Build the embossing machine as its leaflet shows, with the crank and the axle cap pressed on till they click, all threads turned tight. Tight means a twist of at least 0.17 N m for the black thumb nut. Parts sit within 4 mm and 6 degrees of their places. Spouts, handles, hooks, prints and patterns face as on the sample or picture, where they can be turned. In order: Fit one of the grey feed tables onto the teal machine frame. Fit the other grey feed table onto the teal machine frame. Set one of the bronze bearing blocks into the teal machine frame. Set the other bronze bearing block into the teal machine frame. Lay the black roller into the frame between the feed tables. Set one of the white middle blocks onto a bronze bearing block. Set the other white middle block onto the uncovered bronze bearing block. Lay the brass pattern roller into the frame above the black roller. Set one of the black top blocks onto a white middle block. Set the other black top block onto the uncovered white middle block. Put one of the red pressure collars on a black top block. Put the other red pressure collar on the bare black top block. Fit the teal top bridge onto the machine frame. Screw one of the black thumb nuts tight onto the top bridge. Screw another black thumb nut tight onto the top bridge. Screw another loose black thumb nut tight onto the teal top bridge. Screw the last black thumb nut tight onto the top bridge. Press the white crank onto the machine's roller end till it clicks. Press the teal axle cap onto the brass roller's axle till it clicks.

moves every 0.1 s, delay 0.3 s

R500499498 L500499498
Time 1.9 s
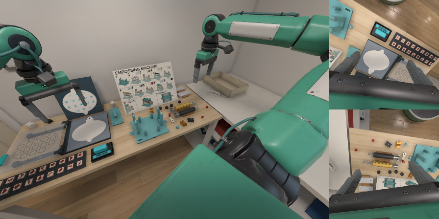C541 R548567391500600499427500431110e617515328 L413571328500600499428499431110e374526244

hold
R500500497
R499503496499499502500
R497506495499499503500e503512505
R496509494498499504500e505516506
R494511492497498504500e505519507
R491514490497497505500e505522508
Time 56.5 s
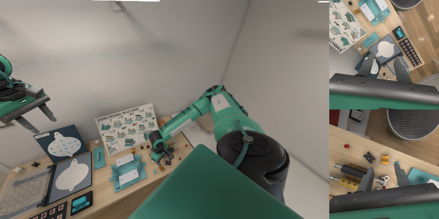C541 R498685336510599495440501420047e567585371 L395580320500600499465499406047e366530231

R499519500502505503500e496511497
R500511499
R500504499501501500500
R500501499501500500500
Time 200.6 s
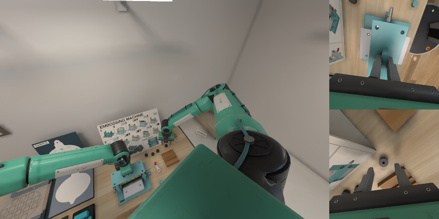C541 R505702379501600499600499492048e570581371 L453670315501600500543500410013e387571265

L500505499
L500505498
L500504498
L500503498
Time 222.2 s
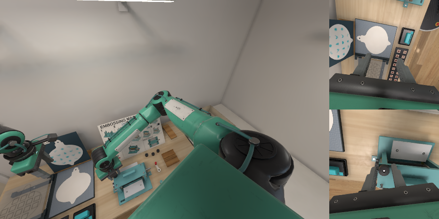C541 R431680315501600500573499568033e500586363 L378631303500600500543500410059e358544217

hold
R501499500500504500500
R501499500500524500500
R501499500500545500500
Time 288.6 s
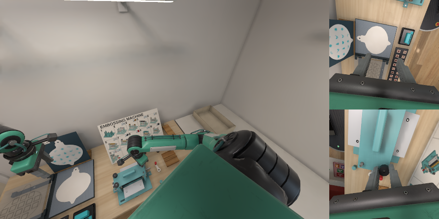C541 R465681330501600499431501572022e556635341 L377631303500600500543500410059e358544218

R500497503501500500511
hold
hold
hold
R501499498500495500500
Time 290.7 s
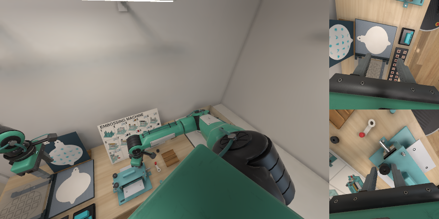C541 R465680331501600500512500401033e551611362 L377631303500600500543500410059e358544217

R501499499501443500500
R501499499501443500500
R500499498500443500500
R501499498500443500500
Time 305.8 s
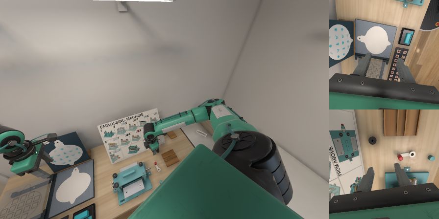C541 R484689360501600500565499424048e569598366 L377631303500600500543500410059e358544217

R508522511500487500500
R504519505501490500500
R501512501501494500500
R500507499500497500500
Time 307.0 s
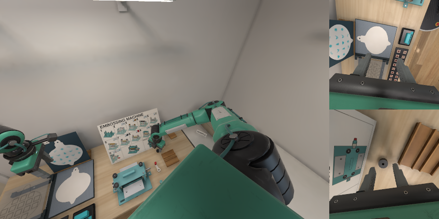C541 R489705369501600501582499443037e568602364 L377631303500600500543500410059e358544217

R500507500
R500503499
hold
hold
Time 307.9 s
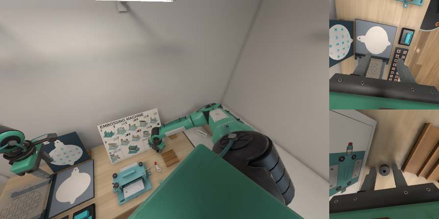C541 R489710369501600500582499443024e566604363 L377631303500600500543500410059e358544217

hold
R501493498500498500500
R501486498500495500500
R500476499501490500500
R500468498501486500500
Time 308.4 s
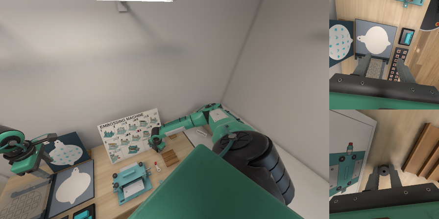C541 R489709369501600500583499445023e566604363 L377631303500600500543500410059e358544217

R500463496500484500500
R499464493500482500500
R497467491500481500500e502484506
R497471489500480500500e500485506
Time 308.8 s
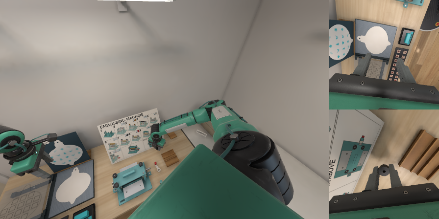C541 R489696368501600501593499463023e570598365 L377631303500600500543500410059e358544217

R497475487500480500500
R496479486500481500500
R495482484500481500500
R495484483500480499500
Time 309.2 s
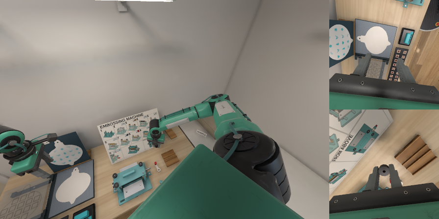C541 R487685365500600501599500488023e572591367 L377631303500600500543500410059e358544217

R494486482500480500500
R494488481500481500500
R494488481500481500500
R494488482500481500500
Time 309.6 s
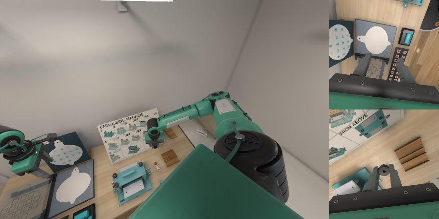C541 R485679358501600501599499517023e571589368 L377631303500600500543500410059e358544217

R494489481500481500500
R494489481500481500500
R494489481500481500500
R494489481500481500500
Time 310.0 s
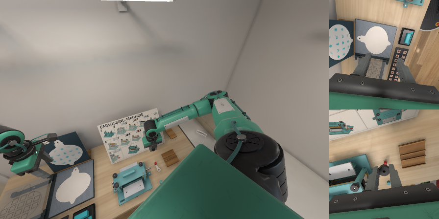C541 R482674351500600501590500544023e568589369 L377631303500600500543500410059e358544217

R494489481500481500500
R494488481500480500500
R494488481500480499500
R495489480500481499500
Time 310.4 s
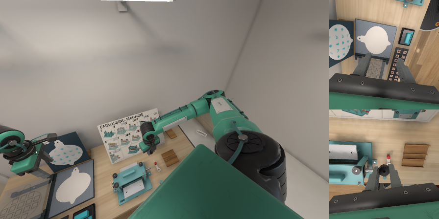C541 R479670343500600500574500567023e564588370 L377631303500600500543500410059e358544217

R495489481500481500500e485495504
R494488481500480500500
R494488481500480500500
R494489481500481500500
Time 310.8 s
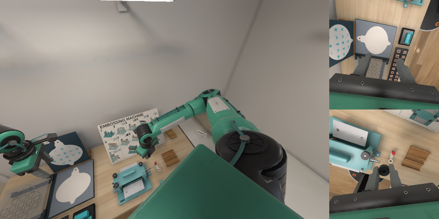C541 R477665335500600500549500587023e559587372 L377631303500600500543500410059e358544217

R495491482500481500500
R495492482500481500500
R495495483500481500500
R495499484500481499500
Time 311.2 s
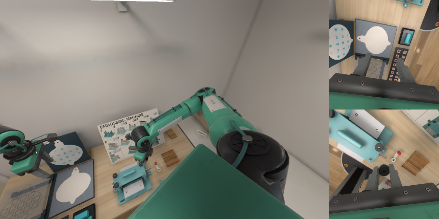C541 R474661328500600500526500597023e553586373 L377631303500600500543500410059e358544217

R496505486500480499500
R496510488500481500500
R497516491500482500500
R499521493500483500500
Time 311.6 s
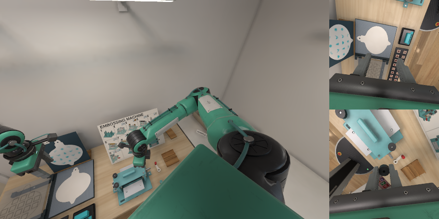C541 R472661322501600500497500600023e546587373 L377631303500600500543500410059e358544217

R500522496500487500500
R500521498500490500500
R500514499500494500500
R500508499500497500500
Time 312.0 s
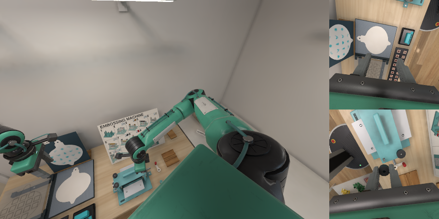C541 R471669319502600500473500596023e542590372 L377631303500600500543500410059e358544217

hold
R501500499
hold
hold
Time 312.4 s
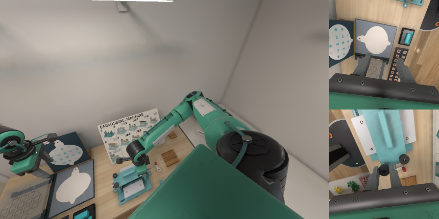C541 R471674319502600500467501595023e541592372 L377631303500600500543500410059e358544217

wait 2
R500504499
R500508499
R500508499
R500507500
R500507500
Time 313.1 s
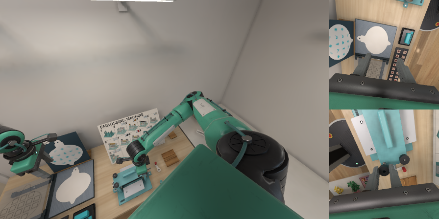C541 R471675319502600500468501595023e541593371 L377631303500600500543500410059e358544217

R501507499
R501506499
R501505499500504501500
R501503499500523501500
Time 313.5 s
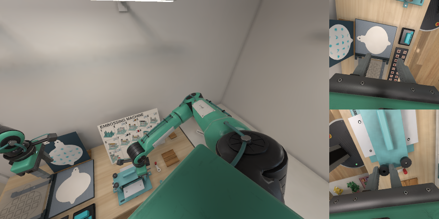C541 R471679319502600500468501595023e541594371 L377631303500600500543500410059e358544217

R500501499500544500500
R500501499500554500500
R500501499500557501500
R500501499500558500500
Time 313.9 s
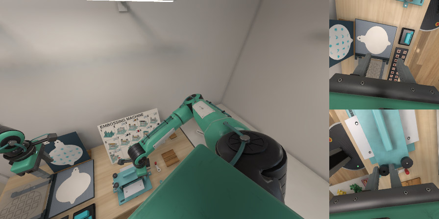C541 R471680319501600500499500600023e543598370 L377631303500600500543500410059e358544217

R500501499500557500500
R500501500500557500500
R500501500500557500500
R500501500500558500500
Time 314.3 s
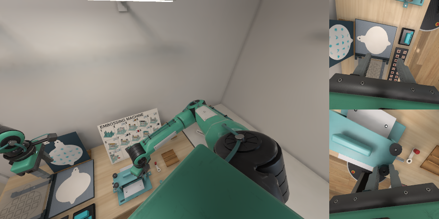C541 R471680319501600500565499576023e547605366 L377631303500600500543500410059e358544217

R500501500500557500500
R500501500500557500500
R499500500500558501500e506516489
R499500500500557500500
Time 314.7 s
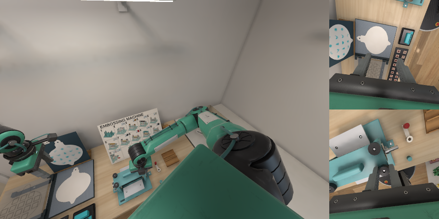C541 R471680319501600500600499494023e552612362 L377631303500600500543500410059e358544218

R499500500500557500500
R499500500500557501500
R499500501500557501500
R499500501500557501500
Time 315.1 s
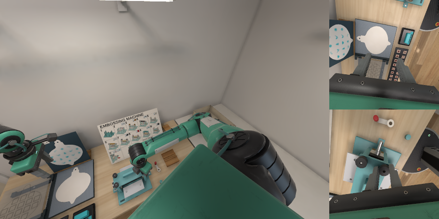C541 R471680319502600500571499430023e555619356 L377630303500600500543500410059e358544218

R499500501500557501500
R499500501500557501500
R499500502500557501500
R499500502500558501500e503519477
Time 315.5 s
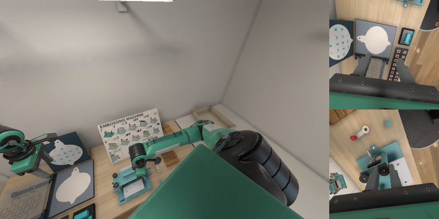C541 R471680319501600500497500400023e558627349 L377630303500600500543500410059e358544218

R499500502500558501500
R499500503500558501500
R499499503500557501500
R499499503500557501500
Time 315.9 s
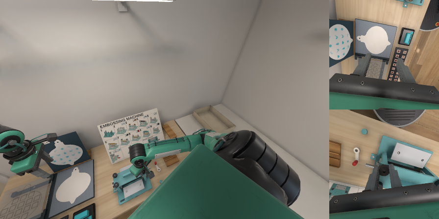C541 R471680319502600500425501434023e560636339 L377630304500600500543500410059e358544218

R499499503501557501500e498520467
R499499503501558501500
R500499503501554501500
R500499503501535501500
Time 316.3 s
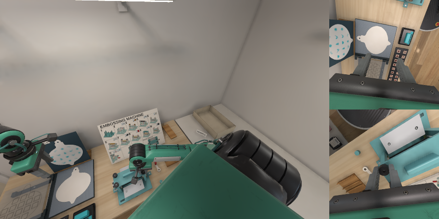C541 R471680319502600499401502510022e560645325 L377631304500600500543500410059e358544218

R500499503501514501500
hold
hold
R499499503501500501511
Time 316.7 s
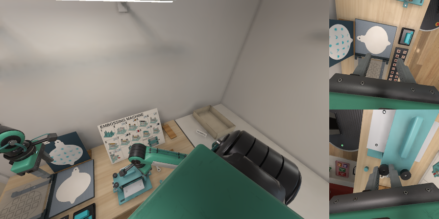C540 R471680319502600499424502565022e559651315 L377631304500600500543500410059e358544218

hold
hold
hold
R501499499501488500500
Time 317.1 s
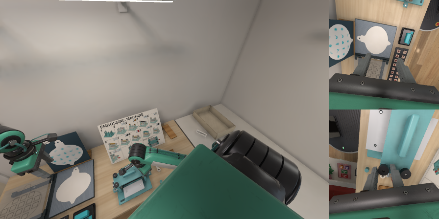C541 R471680319502600500425501566033e559651314 L377631303500600500543500410059e358544218

R501499499501466500500e504486529
R501499499500449500500
R501500500500443500500
R501500499500443500500
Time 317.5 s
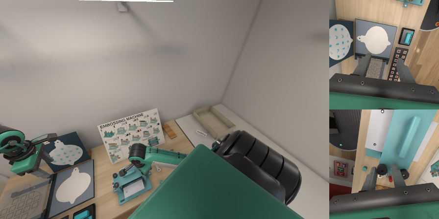C541 R471680319501600501412501548033e560648320 L377631303500600500543500410059e358544218

R501499498500443499500
R501499498500443499500
R501499499500443499500
R500499499500443500500
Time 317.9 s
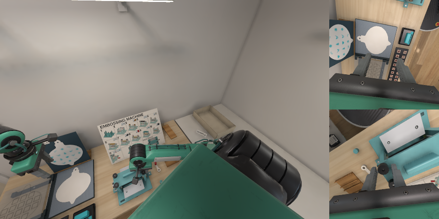C541 R471681319501600501406501467033e561639334 L377631303500600500543500410059e358544217

R500499499500443500500
R501499499500443499500
R501499499500443499500
R501499499500443499500
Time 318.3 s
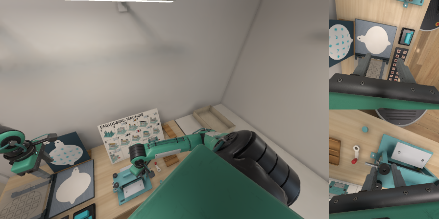C541 R471681319501600501461501408033e559630346 L377631303500600500543500410059e358544218

R500499498500443500500
R500499499500443500500
R501500499500443500500
R501500499500443500500
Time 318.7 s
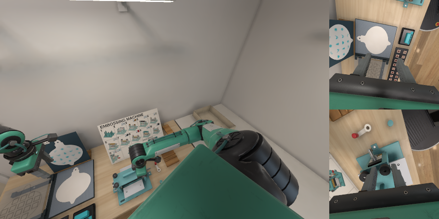C541 R471680319501600500542500409033e556622354 L377631303500600500543500410059e358544217

R501499498500442500500e489480516
R501499499500442500500
R501499499501443499500
R500499499501443500500
